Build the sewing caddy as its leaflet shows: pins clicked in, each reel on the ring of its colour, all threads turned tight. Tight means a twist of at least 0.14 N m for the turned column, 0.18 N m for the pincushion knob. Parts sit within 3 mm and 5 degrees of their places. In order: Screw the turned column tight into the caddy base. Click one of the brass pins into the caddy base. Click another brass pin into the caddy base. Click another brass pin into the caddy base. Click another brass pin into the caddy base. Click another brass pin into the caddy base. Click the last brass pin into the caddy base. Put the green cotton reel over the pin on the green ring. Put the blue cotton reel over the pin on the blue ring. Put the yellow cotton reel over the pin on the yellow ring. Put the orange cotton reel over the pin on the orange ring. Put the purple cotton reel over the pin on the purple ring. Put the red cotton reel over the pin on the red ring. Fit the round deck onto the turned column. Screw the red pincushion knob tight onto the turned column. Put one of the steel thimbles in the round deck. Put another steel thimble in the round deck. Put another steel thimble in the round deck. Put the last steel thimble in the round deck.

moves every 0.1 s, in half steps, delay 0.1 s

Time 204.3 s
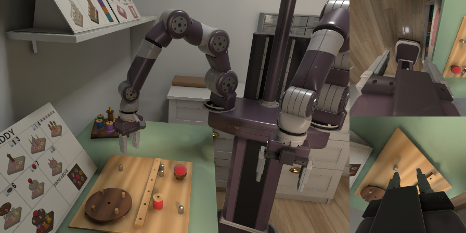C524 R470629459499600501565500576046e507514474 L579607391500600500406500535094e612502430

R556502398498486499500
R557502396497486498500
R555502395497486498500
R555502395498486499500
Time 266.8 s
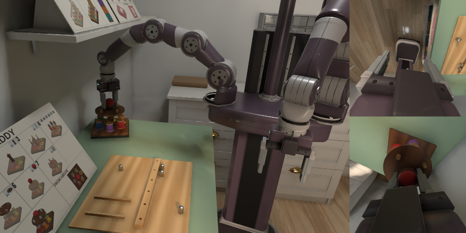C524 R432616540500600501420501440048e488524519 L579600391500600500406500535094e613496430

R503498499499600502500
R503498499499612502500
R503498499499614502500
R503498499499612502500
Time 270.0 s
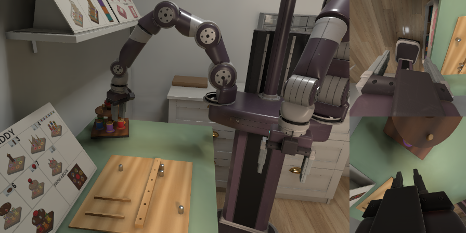C524 R449619503491599508563499578031e498508497 L579600391500600500406500535094e613496430

R523530390505526508500
R521532393506526506500
R521534393504526505500
R519536392503524507500
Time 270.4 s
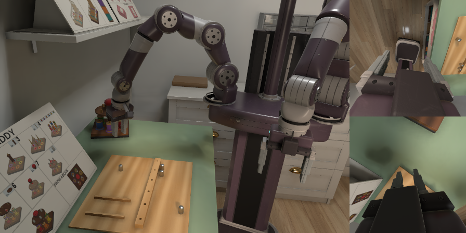C524 R454626481489598515577499564031e499512481 L579600391500600500406500535094e613496430

R520538395505522508500
R519534404504520505500
R517530419502518504500
R512524442501512503500
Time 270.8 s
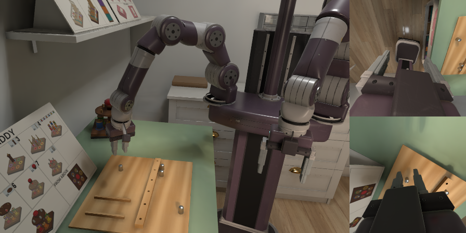C524 R457633463488597520585499553031e499518470 L579600391500600500406500535094e613496430

R508518468502506501500
R503510488500502500500
R502506497
hold
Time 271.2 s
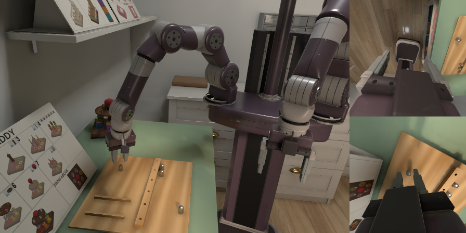C524 R459637456489597522587499549031e499523464 L579600391500600500406500535094e613496430

R502500501
hold
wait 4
R502500501
hold
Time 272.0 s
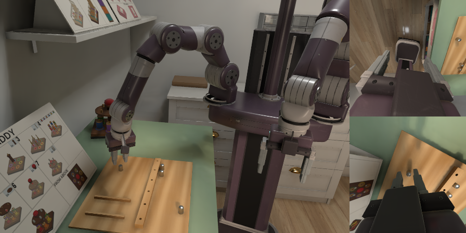C524 R459637456489597521587499549031e499523464 L579600391500600500406500535094e613496430

hold
hold
R504502500499504502500
R506510499499506502500
R506522499500508500500
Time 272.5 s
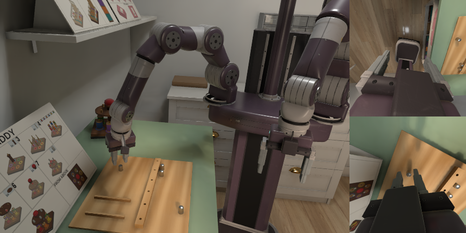C524 R459638456489597521588500548031e499525463 L579600391500600500406500535094e613496430

R504532498500506500500
R503530499500504500500
R503520499
hold
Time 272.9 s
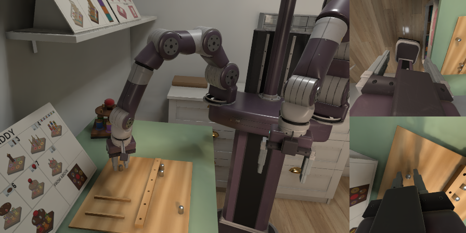C524 R459644456490597522590499544031e497530462 L579600391500600500406500535094e613496430

R503500502
hold
R502498501500500500469
hold
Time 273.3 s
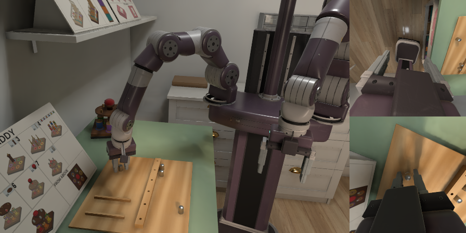C524 R459645456490597522590499544031e497530462 L579600391500600500406500535094e613496430

hold
hold
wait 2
R502486504
R499472509
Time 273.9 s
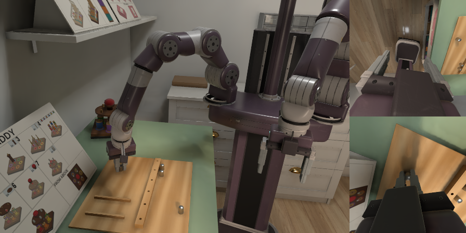C524 R459645456490597522590499544016e497529462 L579600391500600500406500535094e613496430

R492452528502496501500
R483438546502492501500
R477430564502492501500
R474428576502490501500
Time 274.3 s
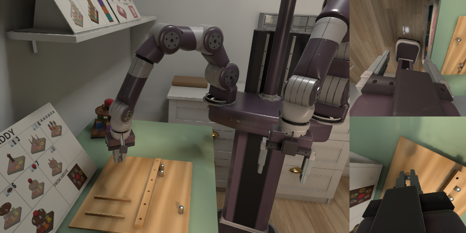C524 R456635463488597522588500548016e499520469 L579600391500600500406500535094e613496430

R472428584503488499500
R471434588503488499500
R471442593501488498500
R471448597500488500500
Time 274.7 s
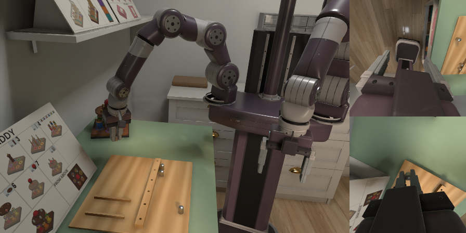C524 R450621480486597521583500555016e500510482 L579600391500600500406500535094e613496430

R470454599503488502500
R470458602507488504500
R467458604510486506500
R465460606513486510500
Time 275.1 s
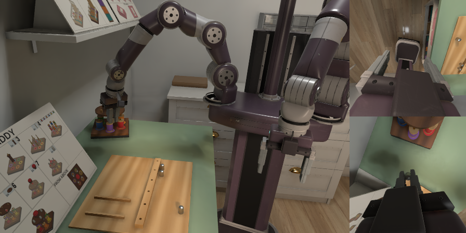C524 R443612500483596521578500563016e501506493 L579600391500600500406500535094e613496430

R463462606516486512500
R463464606517488515500
R461466605514488516500
R463470602510486514500
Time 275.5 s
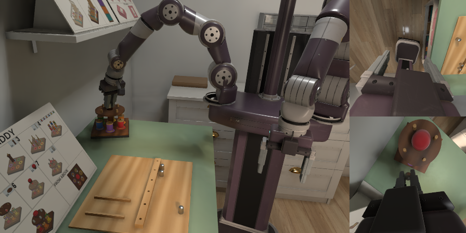C524 R434605522472592527571500570016e502505502 L579600391500600500406500535094e613496430

R466478589510488511500
R470484575510490506500
R477494556506492501500
R483502543501494498500
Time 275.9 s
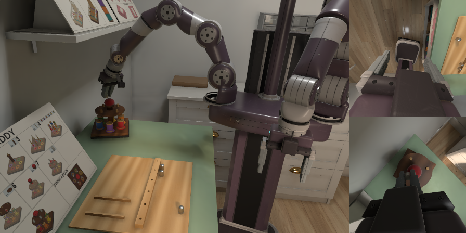C524 R428601538465589530566500575016e501506508 L579600391500600500406500535094e613496430

R485508533497494498500
R489514526494494494500
R491518518494496491500
R495520511492498490500
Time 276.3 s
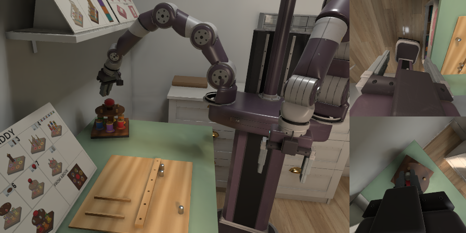C524 R424603545467590527562500578016e497510513 L579600391500600500406500535094e613496430

R497522505490498489500
R496520502490498489500
R498522503492498490500
R498520503492498490500
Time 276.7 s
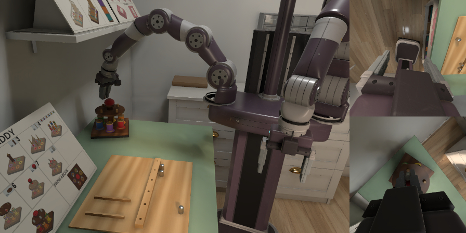C524 R423608547474594520561500579016e492515516 L579600391500600500406500535094e613496430

R498518503493498493500
R499516502494498494500
R502512501496498495500
R502504501
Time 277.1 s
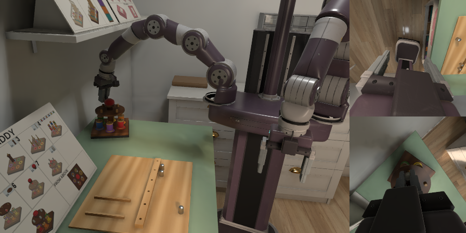C524 R422613547480597515560500580016e489520518 L579600391500600500406500535094e613496430

R502500501
hold
hold
R500504500
R499512502503500499500
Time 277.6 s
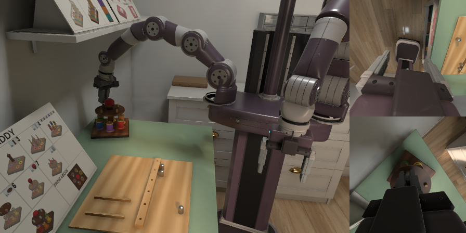C524 R422614548481597514560500580016e488522519 L579600391500600500406500535094e613496430

R499516502
R500518500
R503516499
R503512499
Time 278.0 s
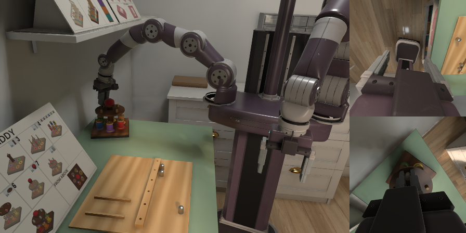C524 R421618548481597516560499580016e487524519 L579600391500600500406500535094e613496430

R503506499
hold
hold
R502500501500500500510
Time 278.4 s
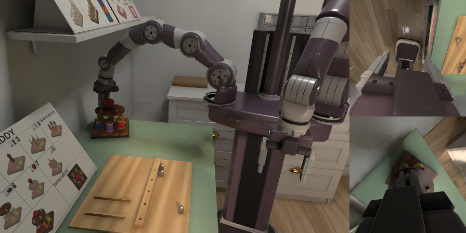C524 R421619548481597516559499580016e487525519 L579600391500600500406500535094e613496430

R502500501500500500509
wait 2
R503494499
R503484499
R503474499501500503500
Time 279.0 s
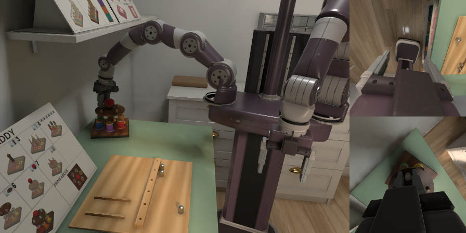C524 R421619548481597516559499580025e487524519 L579600391500600500406500535094e613496430

R505468496505500508500
R509458494512500515500
R511444490517500522500
R516436477517498522500
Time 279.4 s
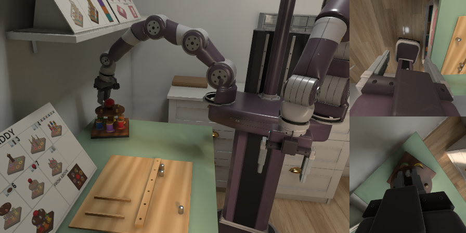C524 R422611547474594521559499580025e493515515 L579600391500600500406500535094e613496430

R525434456513498517500
R534442434506496509500
R542454413500496500500
R549468401495496492506
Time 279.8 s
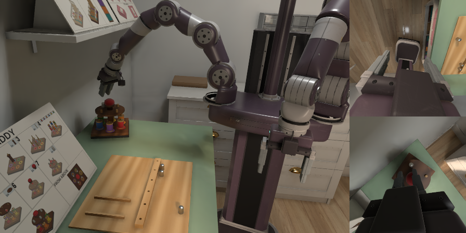C524 R428599536463589527558499582025e503503506 L579600391500600500406500535094e613496430

R554484397493496489500
R558496395491494488500
R560506396492494490500
R561510397494496491500
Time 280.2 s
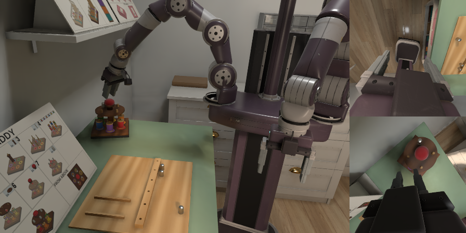C524 R439596514467592522554499584031e511497497 L579600391500600500406500535094e613496430

R562514400494496491500
R563516398495494492500
R563518398494494494500
R564520401494494494500
